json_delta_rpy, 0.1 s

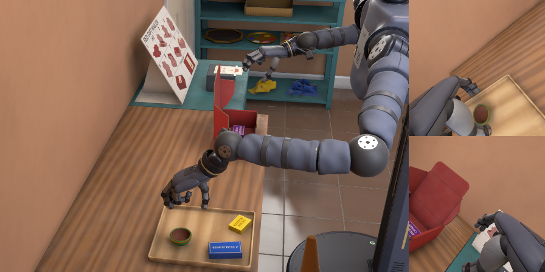R 440 -250 963, 53 21 -82, 76 30 57, 76, tips 15 1 124, 23 92 125, 6 92 125, -10 40 66, -21 39 59. L 564 473 905, 0 -1 -100, -100 -3 0, 69, tips 15 -5 124, 24 -89 125, 7 -89 125, -10 -40 66, -21 -39 60. Base. Camera 361 1552 1763, 13 -85 -51, -99 -15 0

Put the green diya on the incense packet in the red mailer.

{"left": {"position": {"x": 2.9, "y": 7.1, "z": -0.3}}}
